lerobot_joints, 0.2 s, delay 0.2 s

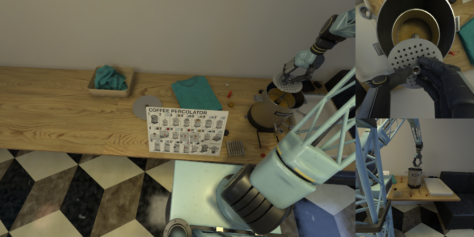R joints 43 36 17 92 -10 54 -94, 678 -356 296, 0 4 -100, 32 95 4, 18, tips 0 -18 174, 30 16 177, 0 23 178, -30 14 176. Torso joints 571. Base. Camera 9 208 926, 50 4 -86, 8 -100 0
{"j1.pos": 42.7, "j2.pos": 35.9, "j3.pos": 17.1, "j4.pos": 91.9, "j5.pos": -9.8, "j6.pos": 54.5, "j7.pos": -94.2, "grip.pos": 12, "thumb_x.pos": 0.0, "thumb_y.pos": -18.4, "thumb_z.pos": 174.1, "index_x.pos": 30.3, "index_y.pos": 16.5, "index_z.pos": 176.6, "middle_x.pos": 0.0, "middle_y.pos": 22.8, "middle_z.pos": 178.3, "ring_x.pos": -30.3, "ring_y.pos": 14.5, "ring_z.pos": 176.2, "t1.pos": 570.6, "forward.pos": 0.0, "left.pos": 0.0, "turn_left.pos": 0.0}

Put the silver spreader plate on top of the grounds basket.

{"j1.pos": 45.9, "j2.pos": 30.1, "j3.pos": 17.9, "j4.pos": 102.5, "j5.pos": -8.5, "j6.pos": 50.0, "j7.pos": -96.0, "grip.pos": 2, "thumb_x.pos": 0.0, "thumb_y.pos": -13.8, "thumb_z.pos": 172.6, "index_x.pos": 30.3, "index_y.pos": 16.4, "index_z.pos": 176.7, "middle_x.pos": 0.0, "middle_y.pos": 14.7, "middle_z.pos": 176.0, "ring_x.pos": -30.3, "ring_y.pos": 14.3, "ring_z.pos": 176.2, "t1.pos": 570.6, "forward.pos": 0.0, "left.pos": 0.0, "turn_left.pos": 0.0}
